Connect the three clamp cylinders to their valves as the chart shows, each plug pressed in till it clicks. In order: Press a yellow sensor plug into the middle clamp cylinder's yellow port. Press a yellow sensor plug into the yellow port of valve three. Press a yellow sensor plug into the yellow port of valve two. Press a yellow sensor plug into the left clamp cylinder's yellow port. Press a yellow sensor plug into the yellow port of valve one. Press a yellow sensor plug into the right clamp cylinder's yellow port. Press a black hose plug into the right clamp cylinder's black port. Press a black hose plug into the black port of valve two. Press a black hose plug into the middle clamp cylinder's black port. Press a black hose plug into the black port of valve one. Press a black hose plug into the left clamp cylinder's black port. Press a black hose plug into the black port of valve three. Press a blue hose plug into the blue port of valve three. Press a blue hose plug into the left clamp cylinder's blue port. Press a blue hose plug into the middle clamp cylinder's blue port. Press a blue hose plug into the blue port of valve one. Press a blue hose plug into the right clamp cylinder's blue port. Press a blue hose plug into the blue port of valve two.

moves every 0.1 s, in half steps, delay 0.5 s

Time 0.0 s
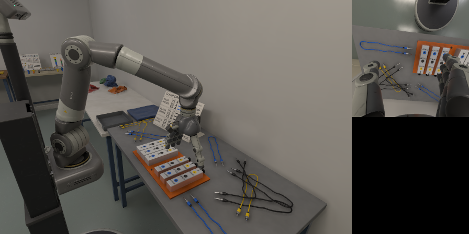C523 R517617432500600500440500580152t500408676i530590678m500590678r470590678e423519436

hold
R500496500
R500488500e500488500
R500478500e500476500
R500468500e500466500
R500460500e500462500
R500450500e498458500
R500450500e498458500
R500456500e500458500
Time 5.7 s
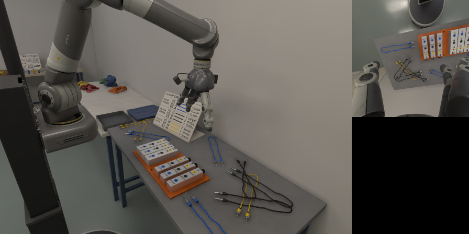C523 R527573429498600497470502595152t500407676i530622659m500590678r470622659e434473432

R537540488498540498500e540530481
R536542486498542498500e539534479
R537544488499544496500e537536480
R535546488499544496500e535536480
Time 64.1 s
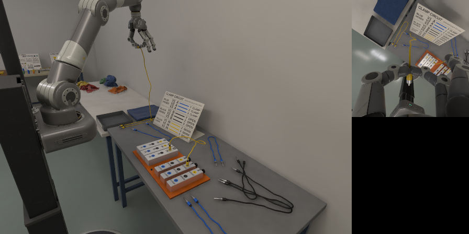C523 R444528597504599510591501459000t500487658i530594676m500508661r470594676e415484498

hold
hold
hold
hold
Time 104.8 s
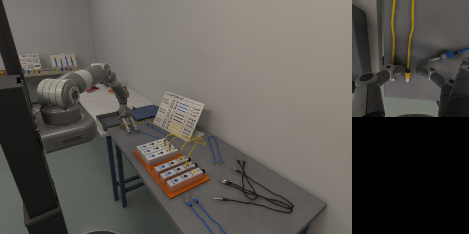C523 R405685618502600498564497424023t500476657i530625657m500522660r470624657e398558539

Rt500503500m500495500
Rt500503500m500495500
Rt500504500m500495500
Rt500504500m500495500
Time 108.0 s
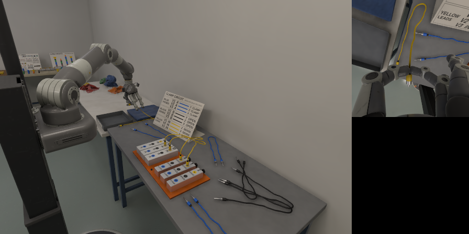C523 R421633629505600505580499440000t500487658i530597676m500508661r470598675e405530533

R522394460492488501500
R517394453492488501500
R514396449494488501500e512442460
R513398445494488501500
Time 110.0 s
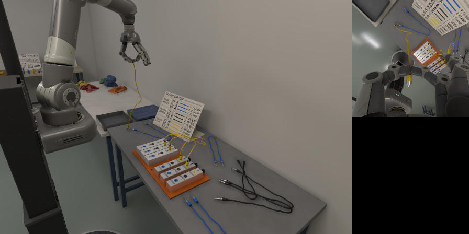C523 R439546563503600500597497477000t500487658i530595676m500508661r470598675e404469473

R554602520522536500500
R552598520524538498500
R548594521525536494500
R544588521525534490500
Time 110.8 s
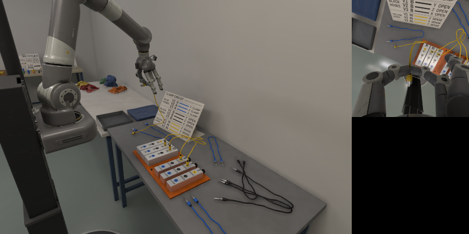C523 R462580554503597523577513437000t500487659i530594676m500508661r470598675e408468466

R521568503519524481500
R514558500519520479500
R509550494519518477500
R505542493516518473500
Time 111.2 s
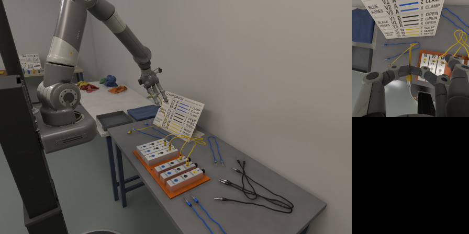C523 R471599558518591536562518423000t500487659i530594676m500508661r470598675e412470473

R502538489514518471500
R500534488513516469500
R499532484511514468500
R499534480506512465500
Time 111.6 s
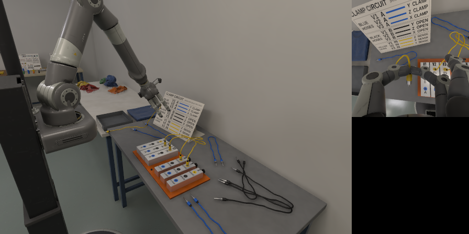C523 R476612558538582543551521416000t500487659i530594676m500508661r470598675e415475482

R497536480504510461500
R497538480503510457500
R496540478503510455500
R496544478503508457500e461622597
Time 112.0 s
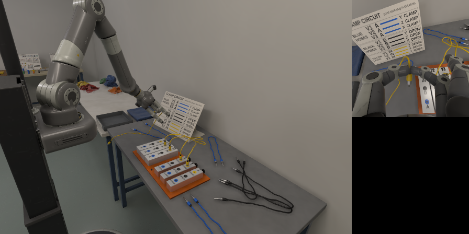C523 R478620555559568545544519413000t500487659i530594676m500508661r470598675e412481494

R497550480502506461500e465632585
R497562484503502467500
R498572490503500471500
R501582496505500479500
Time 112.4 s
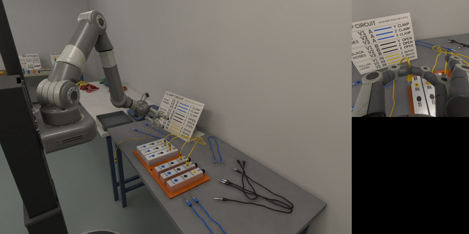C523 R478628550578547541542509410000t500487659i530594676m500508661r470598675e406496513

R506588499506500485500
R515580504506500489500t500516490i500499501m500476483r500499500
R524564508507500491500t500515490m500477484
R524544510505498493500t500516489m500475482
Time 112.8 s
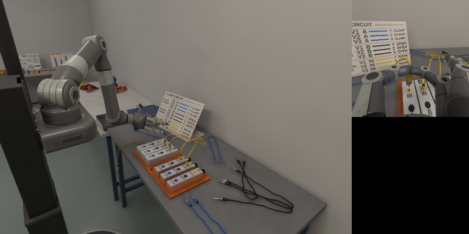C523 R479639546589524539540499408000t500487659i530594676m500508661r470598675e398523531

R522528509504498497500t500518488i500501500m500472479r500498500
R515512506504500499500r500498501
Rt500517488m500473480r500497501
R500500500t500514491i500498501m500478485r500496501
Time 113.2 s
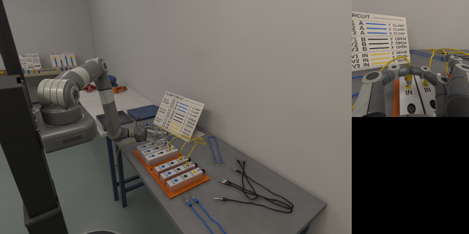C523 R481656546591512540540499408000t500487659i530594676m500508662r470597676e394552539

Rt500511493i500496501m500483489r500495502
R500500500t500509494i500497501m500485490r500498501
Ri500499500r500501500
Ri500502499r500502499
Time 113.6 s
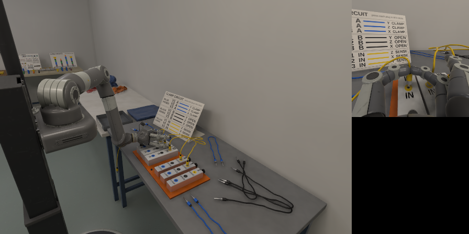C523 R485661548591508540540501408000t500487659i530595677m500508662r470596676e395563539

hold
hold
hold
hold
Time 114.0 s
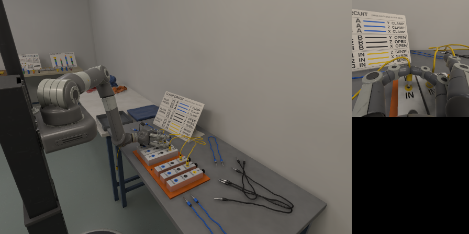C523 R485661548591508540540501408000t500487659i530591678m500508662r470591678e395563539

hold
R500502500500500498500
R500504502501500496500
R500506502501500496500e504514499
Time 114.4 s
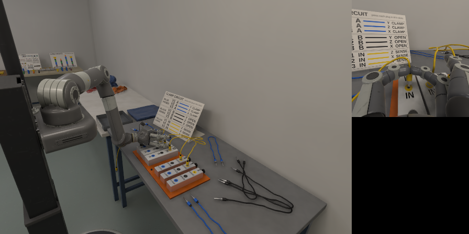C523 R485661548591508540540501408000t500487659i530593677m500508662r470593677e395563539

R500508502501500496500
R500510500
R498510498
R495508497t500510494i500501500m500484490r500501500
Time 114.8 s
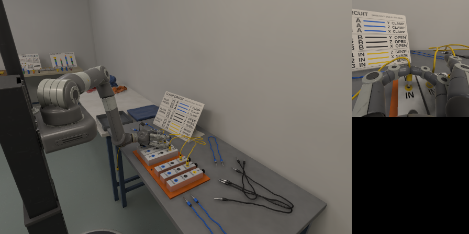C523 R485662548591507540540500409000t500487659i530593677m500508662r470593677e395563539

R491508495498500502500t500512492m500481487
R489508492497500505500t500514491m500479485
R487508492t500515490m500477483
R485508492499500504500t500517489m500474481
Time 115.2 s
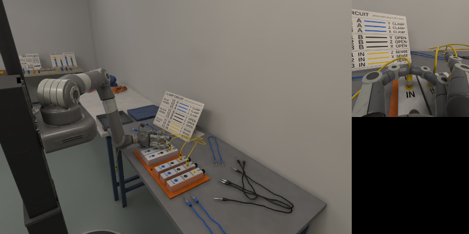C523 R485663548591504540540500409000t500487659i530593677m500508662r470593677e395567539

R484508490t500518487m500472479
R486510490497500505500
R489510492
R491510493495500505500
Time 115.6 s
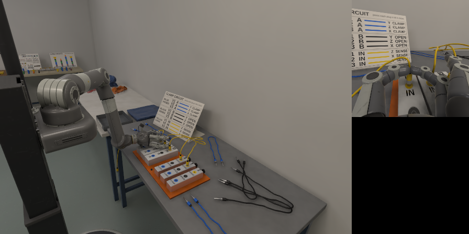C523 R484663548591506540540500409000t500487659i530594677m500508662r470594676e395566539

R493512495493500505500
R497512496493500505500
R499510496495500505500
R499510496494500503500
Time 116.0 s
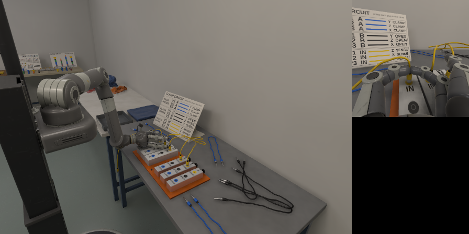C523 R482663547591507540541500409000t500487660i530594677m500508662r470594677e394565539

R497512496492500503500
R497514496493502505500
R497516496493502505500
R495518495493500505500
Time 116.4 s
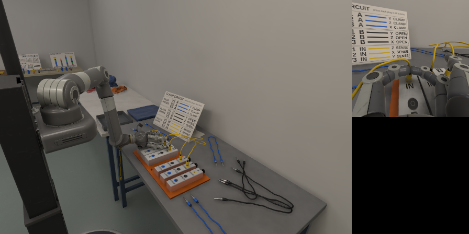C523 R482664546591511540541497409000t500487660i530594677m500508662r470594677e394563539

R500500502500500500500
hold
R500502500
hold
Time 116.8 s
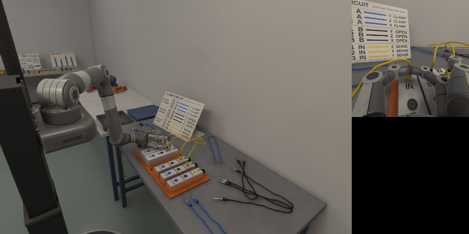C523 R482664547591514540541494409000t500487660i530594677m500508662r470594677e396561539

hold
hold
hold
hold
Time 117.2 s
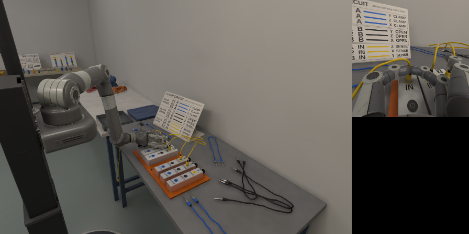C523 R482664547591513540541494409000t500488659i530594677m500507662r470594677e396561539

hold
hold
hold
hold
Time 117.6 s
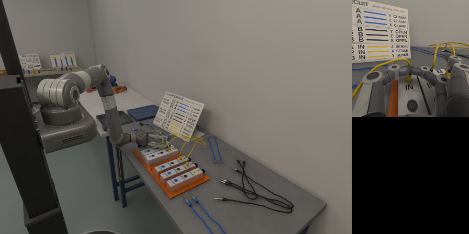C523 R482664547591513540541494409000t500488659i530594677m500507662r470594677e396561539

hold
hold
hold
hold
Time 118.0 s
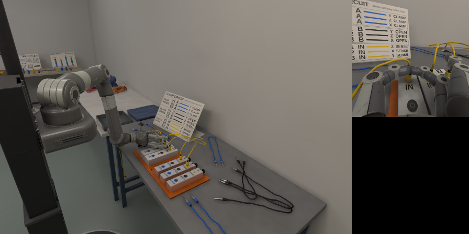C523 R482664547591513540541494409000t500488659i530594677m500507662r470594677e396561539

hold
hold
hold
hold
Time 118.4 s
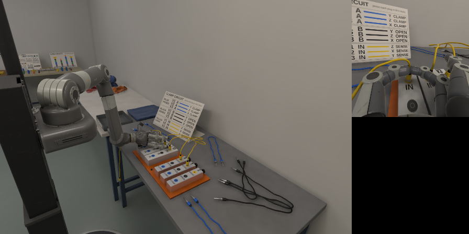C523 R482664547591513540541494409000t500488659i530594677m500507662r470594677e396561539

hold
hold
hold
hold
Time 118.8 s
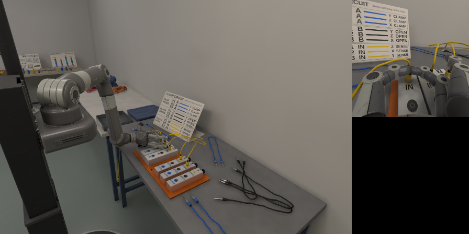C523 R482664547591513540541494409000t500488659i530594677m500507662r470594677e396561539

hold
hold
hold
hold
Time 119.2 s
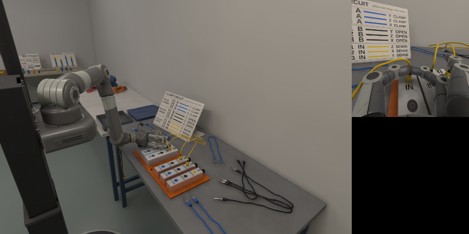C523 R482664547591513540541494409000t500488659i530594677m500507662r470594677e396561539

hold
hold
hold
hold
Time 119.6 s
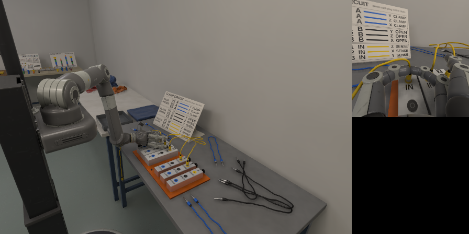C523 R482664547591513540541494409000t500488659i530594677m500507662r470594677e396561539

hold
hold
hold
hold
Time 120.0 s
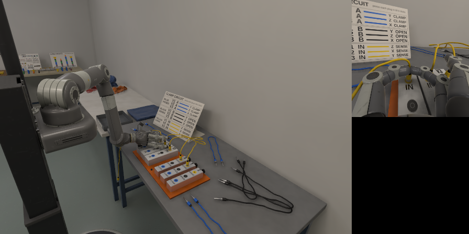C523 R482664547591513540541494409000t500488659i530594677m500507662r470594677e396561539

hold
hold
hold
hold
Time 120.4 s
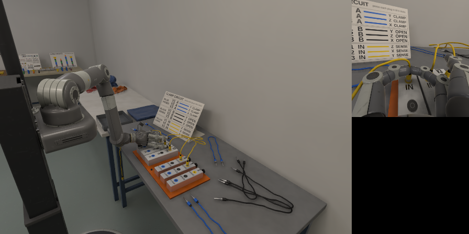C523 R482664547591513540541494409000t500488659i530594677m500507662r470594677e396561539

hold
hold
hold
hold
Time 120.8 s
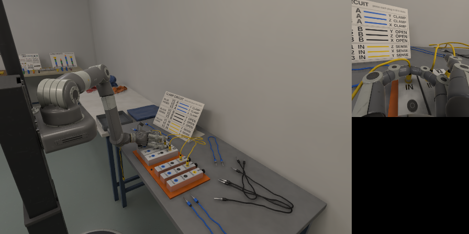C523 R482664547591513540541494409000t500488659i530594677m500507662r470594677e396561539

hold
hold
hold
hold
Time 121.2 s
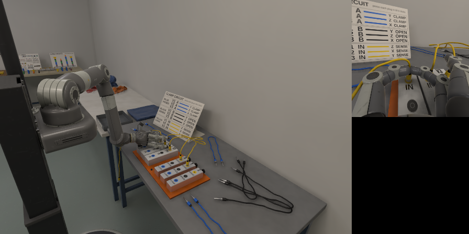C523 R482664547591513540541494409000t500488659i530594677m500507662r470594677e396561539

hold
hold
hold
hold
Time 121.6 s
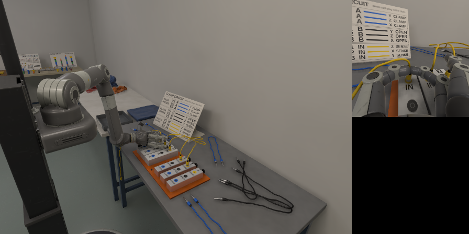C523 R482664547591513540541494409000t500488659i530594677m500507662r470594677e396561539

hold
hold
hold
hold
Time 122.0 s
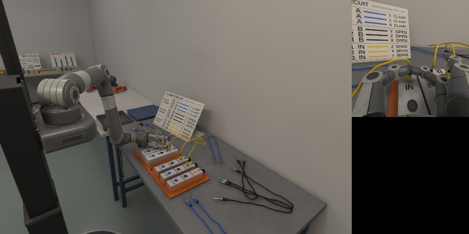C523 R482664547591513540541494409000t500488659i530594677m500507662r470594677e396561539

hold
hold
hold
hold
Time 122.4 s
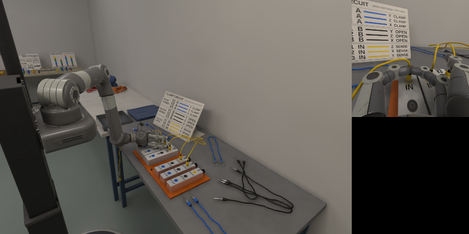C523 R482664547591513540541494409000t500488659i530594677m500507662r470594677e396561539

hold
hold
hold
hold
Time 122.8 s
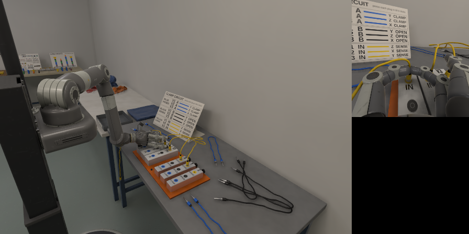C523 R482664547591513540541494409000t500488659i530594677m500507662r470594677e396561539

hold
hold
hold
hold
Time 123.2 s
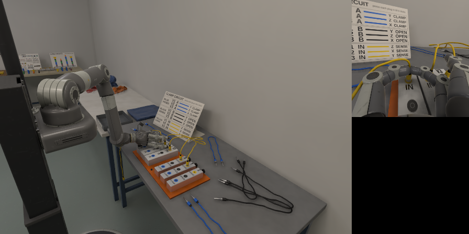C523 R482664547591513540541494409000t500488659i530594677m500507662r470594677e396561539

hold
hold
hold
hold
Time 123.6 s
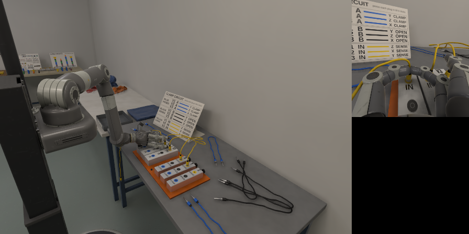C523 R482664547591513540541494409000t500488659i530594677m500507662r470594677e396561539

hold
hold
hold
hold
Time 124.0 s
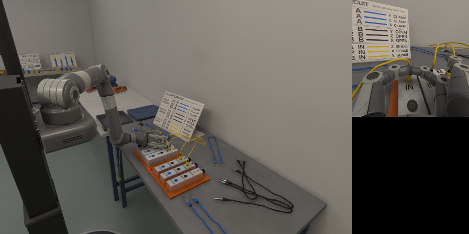C523 R482664547591513540541494409000t500488659i530594677m500507662r470594677e396561539

hold
hold
hold
hold
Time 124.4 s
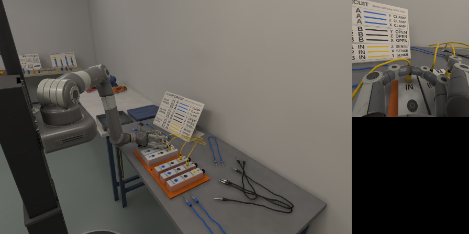C523 R482664547591513540541494409000t500488659i530594677m500507662r470594677e396561539

hold
hold
hold
hold
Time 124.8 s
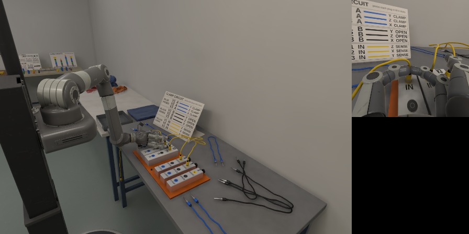C523 R482664547591513540541494409000t500488659i530594677m500507662r470594677e396561539

hold
hold
hold
hold
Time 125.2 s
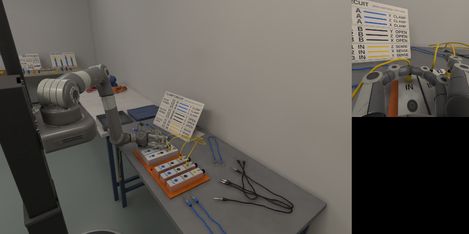C523 R482664547591513540541494409000t500488659i530594677m500507662r470594677e396561539

hold
hold
hold
hold
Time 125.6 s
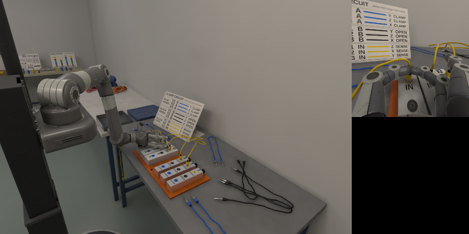C523 R482664547591513540541494409000t500488659i530594677m500507662r470594677e396561539

hold
hold
hold
hold
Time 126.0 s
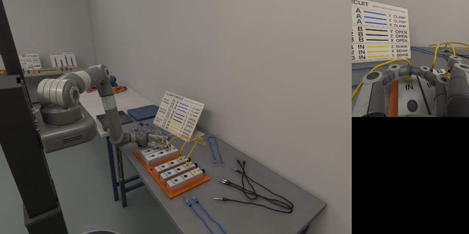C523 R482664547591513540541494409000t500488659i530594677m500507662r470594677e396561539

hold
hold
hold
hold
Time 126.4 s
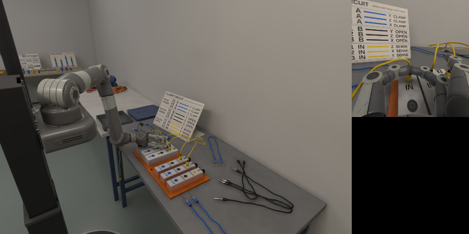C523 R482664547591513540541494409000t500488659i530594677m500507662r470594677e396561539

hold
hold
hold
hold
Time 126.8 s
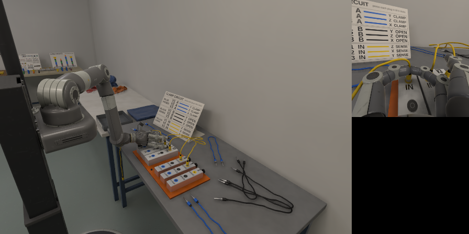C523 R482664547591513540541494409000t500488659i530594677m500507662r470594677e396561539

hold
hold
hold
hold
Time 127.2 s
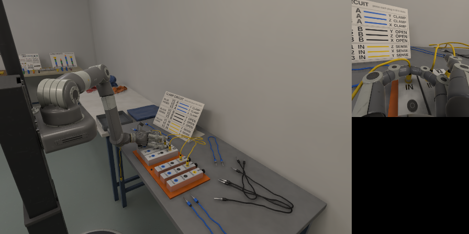C523 R482664547591513540541494409000t500488659i530594677m500507662r470594677e396561539

hold
hold
hold
hold
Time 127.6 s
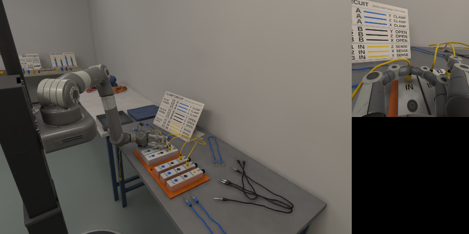C523 R482664547591513540541494409000t500488659i530594677m500507662r470594677e396561539

hold
hold
hold
hold
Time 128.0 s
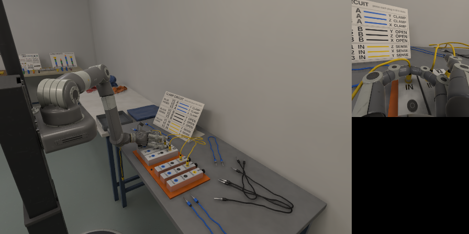C523 R482664547591513540541494409000t500488659i530594677m500507662r470594677e396561539

hold
hold
hold
Rt500518487
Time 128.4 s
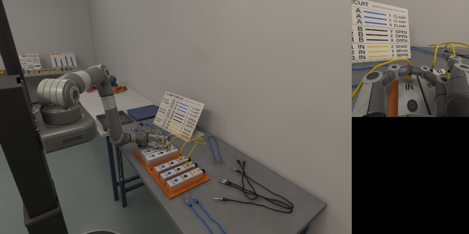C523 R482664547591513540541494409000t500488659i530594677m500507662r470594677e396561539

R500500500t500515489i500504498m500477482r500504498
R498498498t500504494i500516491m500492491r500516491
R487494494495500509500t500491499i500521488m500510497r500524485
R474488488493502517500t500488499i500521487m500515499r500521486
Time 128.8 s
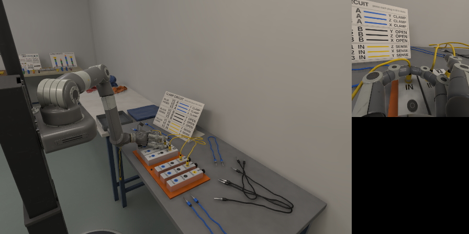C523 R482664547591513540541494409000t500488659i530594677m500507662r470594677e396561539

R465476483490502524500t500487500i500517487m500517500r500515490
R465462485487502531500t500489500i500511491m500510501r500509494
R474450490488502536500t500492499m500503500r500506495e519356469
R480444491490502540500e503354457
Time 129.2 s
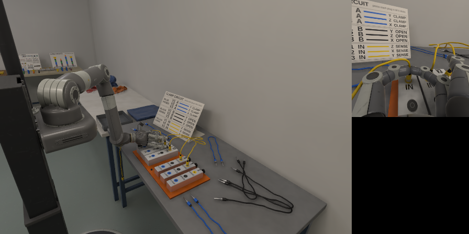C523 R482664547591514540541494409000t500487659i530603672m500508661r470603672e396561539

R485442494494502539500t500497500r500502498e502360447
R488444500496502541500t500501501e514366433
R488450504497500543500t500503501e534370420
R481452509495498545500t500504501e548378407
